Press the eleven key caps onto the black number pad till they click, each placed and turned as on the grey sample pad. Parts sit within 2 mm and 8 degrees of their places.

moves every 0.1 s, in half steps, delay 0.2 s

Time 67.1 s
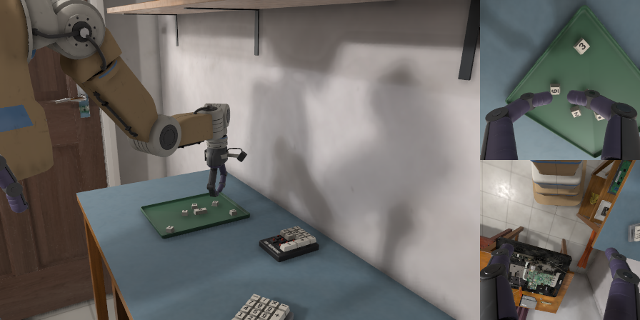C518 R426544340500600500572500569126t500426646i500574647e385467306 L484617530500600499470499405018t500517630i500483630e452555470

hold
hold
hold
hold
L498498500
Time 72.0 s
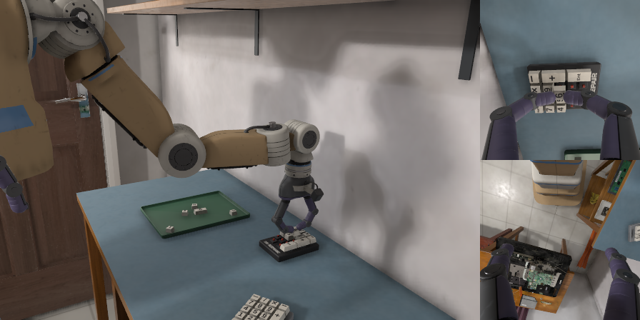C518 R426544340500600500572500569126t500426646i500574647e385467307 L533616469500600500412500452009t500512630i500487631e469557445

L498508500
L498504500t500495497i500509495
Lt500498499i500503498
Lt500508503i500492503
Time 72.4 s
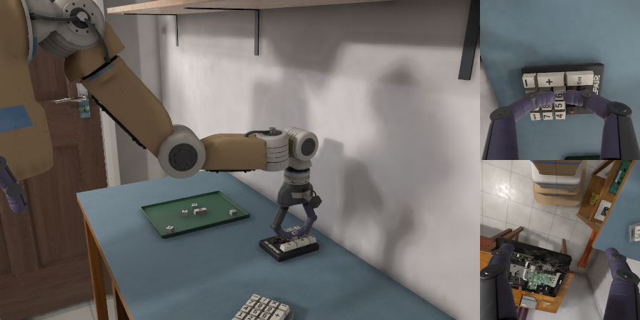C518 R426544340500600500572500569126t500426646i500574647e385467307 L532620469500600500412500453009t500512630i500487631e469557445

Lt500509503i500490504
hold
L496498501i500496501
Lt500503501
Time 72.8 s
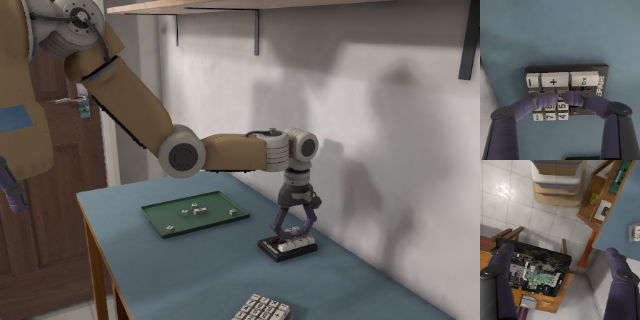C518 R426544340500600500572500569126t500426646i500574647e385467307 L532620469500600500412500453010t500513629i500487630e469557445

Lt500503501
Lt500500501i500501500
L496492501t500497500i500504499
L496488503t500495499i500507497
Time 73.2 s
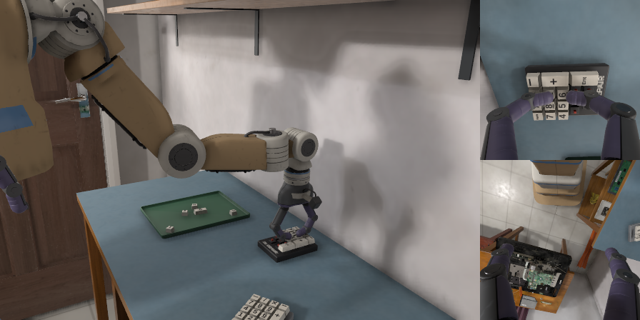C518 R426544340500600500572500569126t500426646i500574647e385467307 L532620469500600500412500453016t500516629i500484630e469557445

Lt500493497i500509495
L498492500t500494497i500509495
Lt500499502i500501503
Lt500500503i500500504
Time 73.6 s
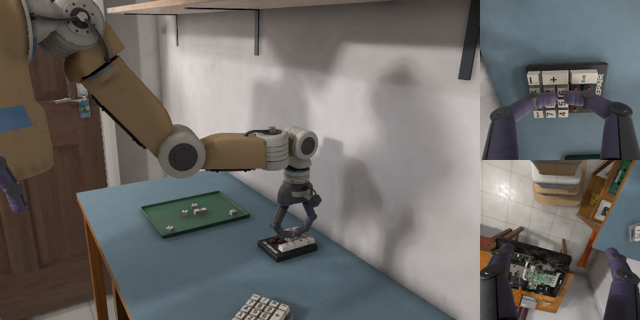C518 R426544340500600500572500569126t500426646i500574647e385467307 L532619470500600500412500453005t500511628i500490628e469557445

Lt500499503i500500504
L496496501t500496501i500503502
Lt500495500i500504500
L496498501t500498498i500504498
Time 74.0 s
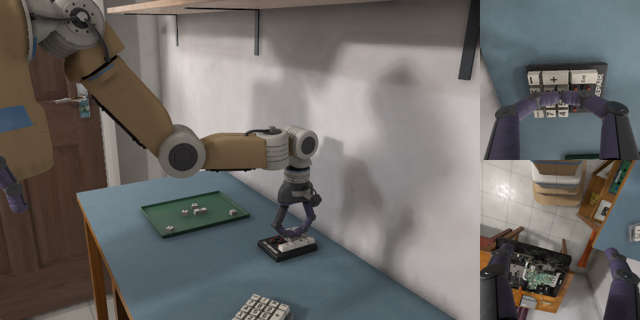C518 R426544340500600500572500569126t500426646i500574647e385467307 L532619469500600500412500453000t500509630i500492630e469557445

L496504499t500498498i500505497
L498508498
L498512500i500504498
L498514500t500497499i500505498
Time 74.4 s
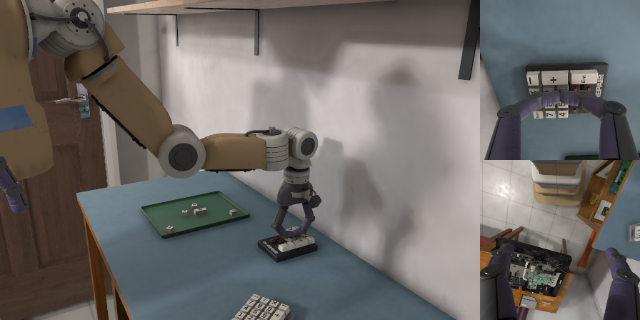C518 R426544340500600500572500569126t500426646i500574647e385467307 L532620469500600500412500453000t500507630i500494630e469557445

L496514501t500494498i500509496
Lt500493497i500511495
hold
hold
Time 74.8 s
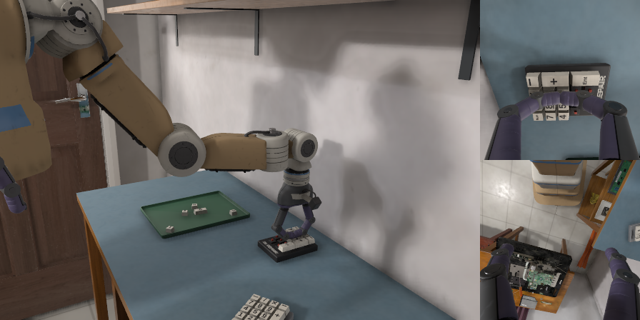C518 R425544340500600500572500569126t500426646i500574647e385467307 L532621469500600500412500453000t500507628i500495629e469557445

L496494499i500510495
L494478499t500496499i500506497
L484470504500496500500t500505500i500496499
L467470507500492500500t500511502i500489501
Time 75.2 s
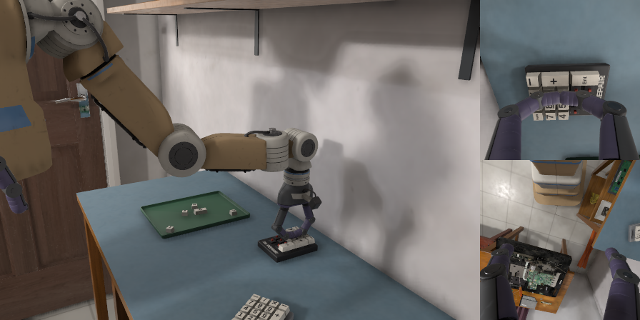C518 R426544340500600500572500569126t500426646i500574647e385467307 L532620469500600500412500453000t500506629i500495630e469557445

L439476515500484500500t500511502i500489501
L416482522500478500500t500507500
L393490529500472500500t500502499
L381496533500468502500
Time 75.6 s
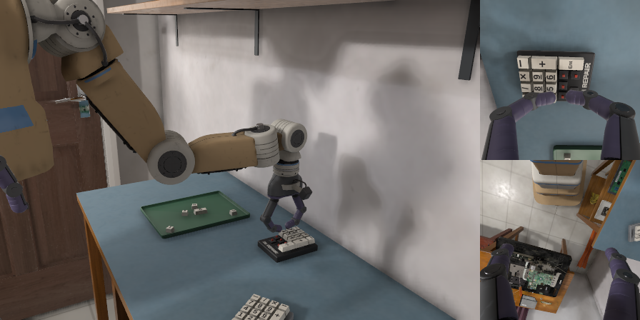C518 R426544340500600500572500569126t500426646i500574647e385467306 L524615472500600500416500446015t500517631i500485630e463561446

L374498534500464502500
L372498536500464502500
L372498536498464502500
L374498534498466502500
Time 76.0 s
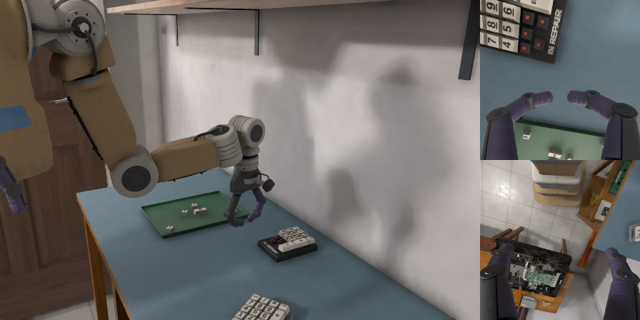C518 R426544340500600500572500569126t500426646i500574647e385467307 L500615478501600500430501428018t500517630i500483631e444568447

L372500534500464502500
L374500534500466502500
L385504532500468502500
L399510529500472502500
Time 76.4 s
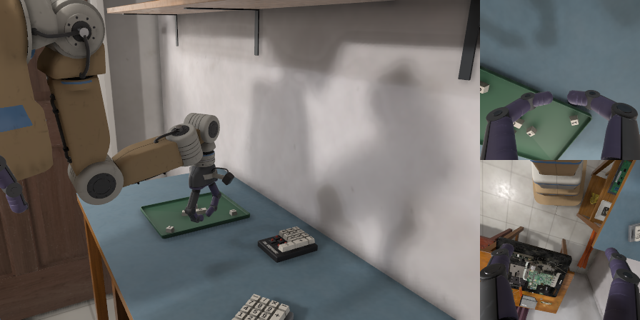C518 R426544340500600500572500569126t500426646i500574647e385467307 L475615485501600500450501413018t500517630i500483631e426571445

L428516520500480502500
L453518513500488502500
L479512505500494502500
hold
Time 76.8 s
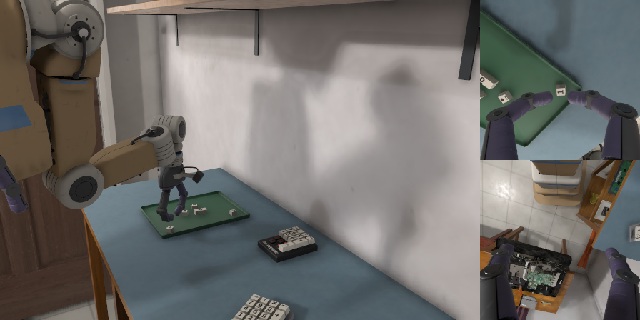C518 R426544340500600500572500569126t500426646i500574647e385467307 L457617490501600500466500406018t500517630i500483631e417571440

L496498501
hold
L496500501
L494514501
L492528501
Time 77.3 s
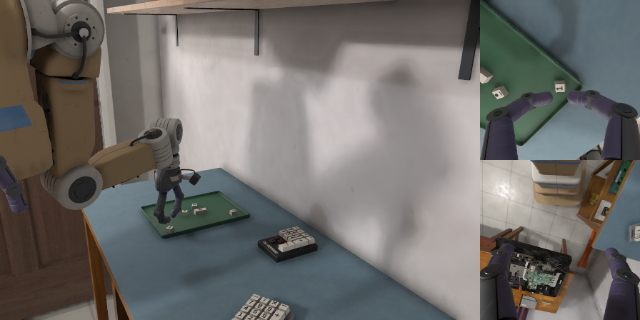C518 R426544340500600500572500569126t500426646i500574647e385467307 L456618491500600500467500406018t500517630i500483631e417571439

L492528501
L496522501
L498512500
Lt500494500i500505500
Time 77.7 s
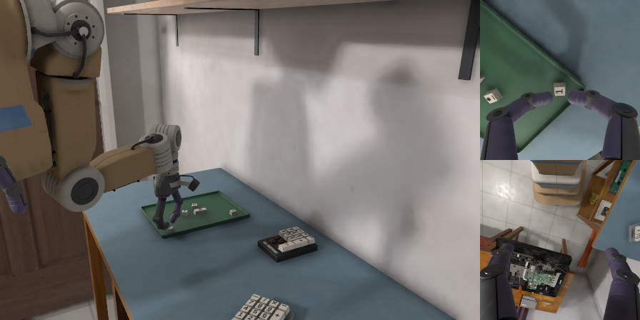C518 R426544340500600500572500569126t500426646i500574647e385467307 L455623491500600499467499406018t500517630i500483631e419572437

hold
L498498500t500495500i500505500
Lt500499500i500505500
Lt500499499i500504498
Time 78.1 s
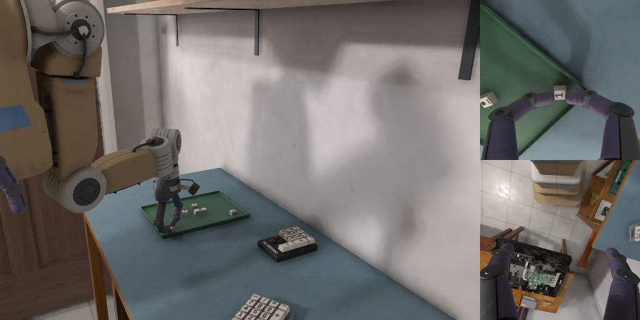C518 R426544340500600500572500569126t500426646i500574647e385467307 L455625491500600500467500406010t500513630i500486631e419572436

Lt500497497i500508495
Lt500494496i500511493
hold
Lt500493496
Li500511494
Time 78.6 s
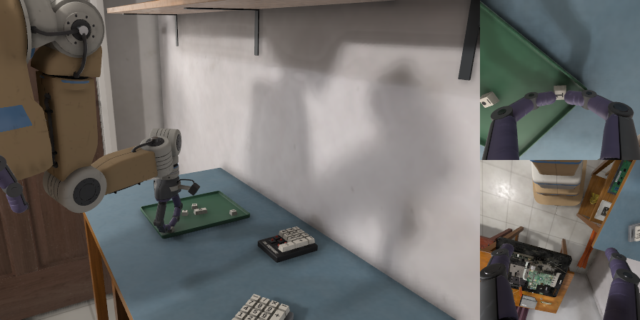C518 R426544340500600500572500569126t500426646i500574647e385467307 L455625491500600500467500406009t500513630i500487631e419572436

hold
L500494498
L510474497500504500500
L527454494500510500500
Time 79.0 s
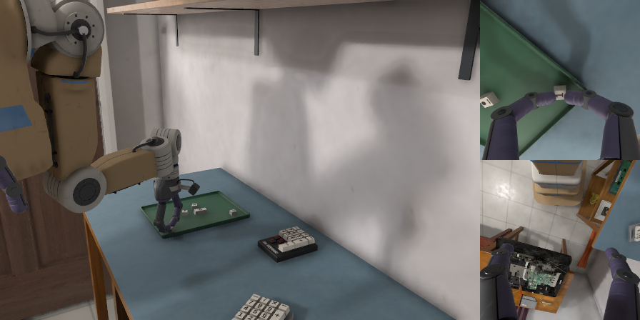C518 R426544340500600500572500569126t500426646i500574647e385467307 L455625491500600500467500406009t500513630i500487631e419572436

L557448488500518500500
L584458482500526500500
L610472476500534498500
L625484472500540498500
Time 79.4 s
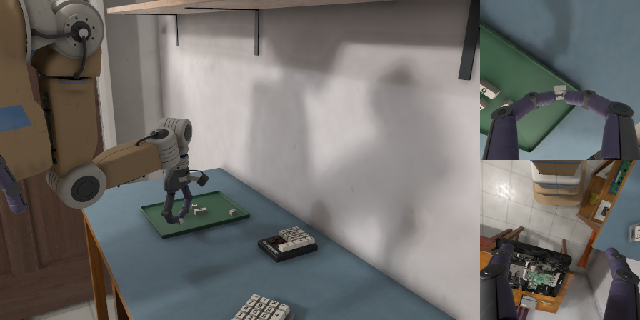C518 R426544340500600500572500569126t500426646i500574647e385467307 L463617489499600500459500409009t500513630i500488631e419571441

L631492469498542498500
L631494469498542498500
L633496469500542498500
L629496470500540498500
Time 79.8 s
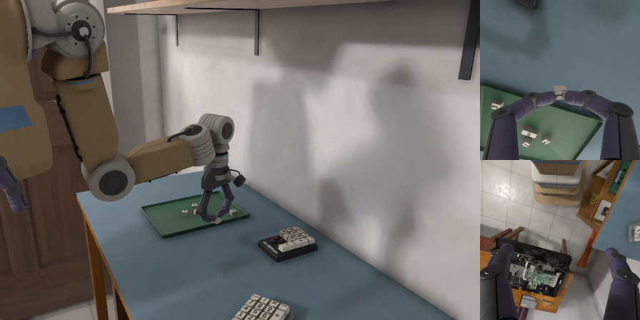C518 R426544340500600500572500569126t500426646i500574647e385467307 L485615484499600500438500421009t500513630i500488631e432570447

L617496473499536496500
L602496477499532496500
L572498484499524496500
L545500490500514498500
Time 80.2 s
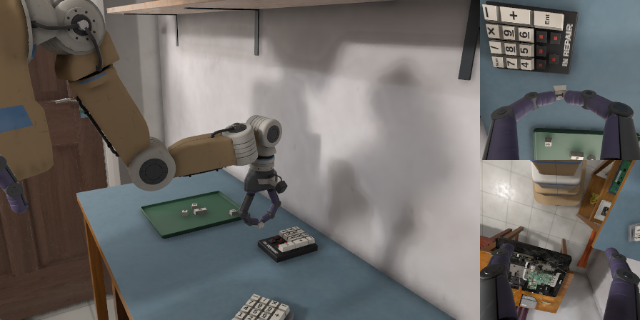C518 R426544340500600500572500569126t500426646i500574647e385467307 L515615478499600500417499444009t500513630i500488631e453565449

L519500493500506498500
hold
hold
L496496501500500498500
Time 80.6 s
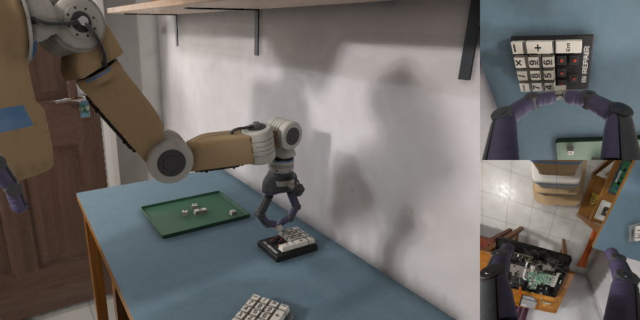C518 R426544340500600500572500569126t500426646i500574647e385467306 L524616476499600500412499452009t500513630i500488631e462561448

hold
hold
L496508499500504500500
L493516497500506500500
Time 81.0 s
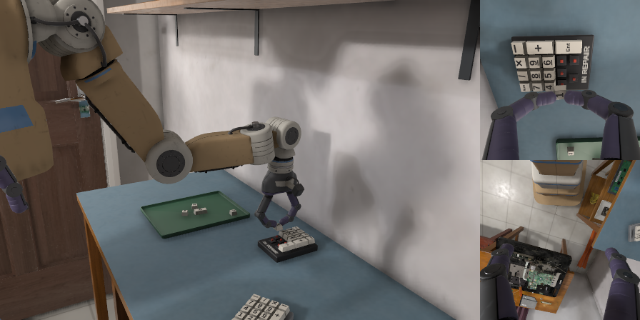C518 R426544340500600500572500569126t500426646i500574647e385467307 L524615476500600500412500452009t500513630i500488631e462561448

L493518497
L496514499500502498500
L498508498
L498504500t500494497i500509495
